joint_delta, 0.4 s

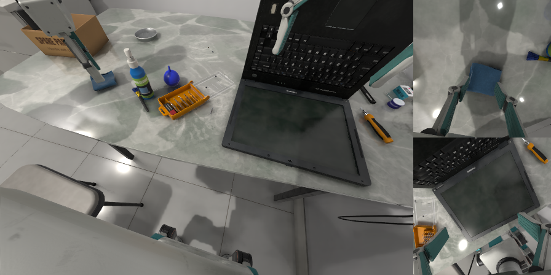R joints 158 25 -81 97 -115 134 -132, 600 -110 175, 0 -1 -100, -34 -94 0, 144. L joints 135 71 -73 103 146 -137 42, 624 473 44, 0 0 -100, -68 -74 0, 58. Torso joints 40. Camera 328 18 319, 48 14 -87, 27 -96 0

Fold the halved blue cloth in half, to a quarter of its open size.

R500500500500500500500501 L525493490484531471515501
